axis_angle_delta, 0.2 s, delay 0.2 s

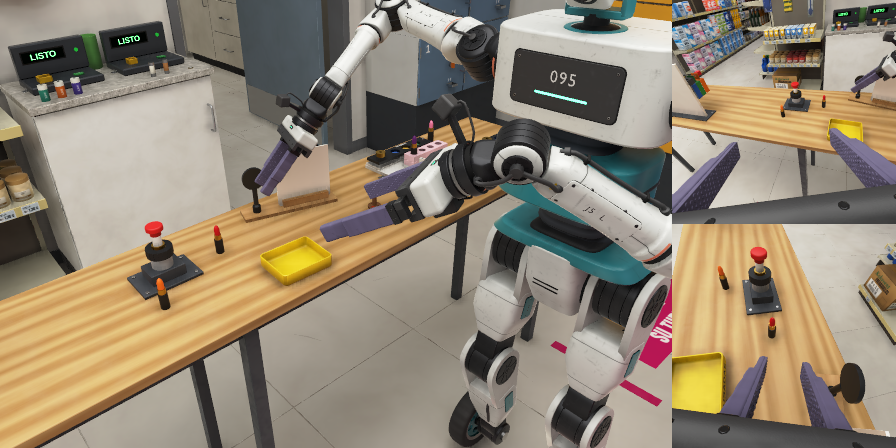R 426 -558 937, 61 -21 -77, -33 -94 0, 48. L 573 -57 1130, 32 -80 -50, -93 -37 0, 128. Base. Camera 1038 489 1531, -53 -68 -51, -77 64 -4

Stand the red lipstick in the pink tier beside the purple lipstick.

right position: 7.0 0.0 -5.0; rotation: -0.33 -0.87 0.37 1.4; gripper: 5.5
left position: 0.0 0.0 0.0; rotation: -0.71 0.35 -0.61 0.1
base: 0.0 0.0 0.0
